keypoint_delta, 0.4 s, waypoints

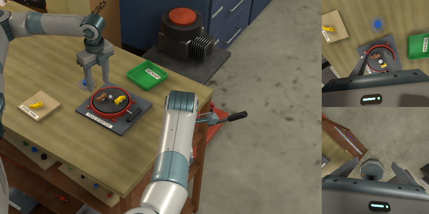R 60 1120 854, 0 100 0, 12 0 -99, 128. L -214 1282 1384, -1 100 1, 74 0 67, 60. Base. Camera 1382, 1 71 70, 100 -1 0

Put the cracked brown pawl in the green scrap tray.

R500500500 L508510484507500494499501503 B500500500
